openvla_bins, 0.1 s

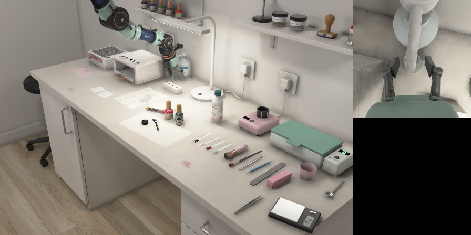R -2 -220 2002, 27 63 73, 81 26 -52, 62. Base. Camera 1511, -1 -89 -46

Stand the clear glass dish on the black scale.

128 128 128 128 128 128 117 128 128 128
